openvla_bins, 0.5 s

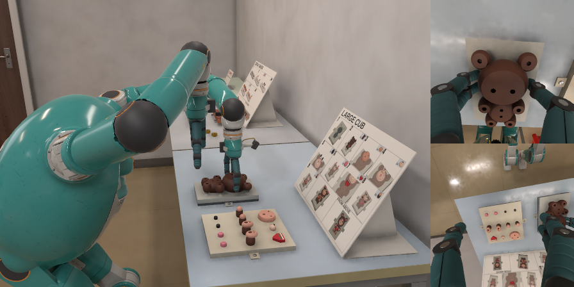R -43 20 1059, 2 95 32, -2 -32 95, 126, tips 0 -73 146, 12 72 147, -12 72 147. L 58 120 1354, 2 95 32, 14 32 -94, 75, tips 0 49 145, 12 -44 147, -12 -43 146. Base. Camera 596, -2 -95 -32

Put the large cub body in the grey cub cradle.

175 158 154 131 217 158 181 128 137 128 128 115 128 128 115 128 126 88 116 128 128 128 185 128 144 128 128 112 128 128 112 128 128 128 128
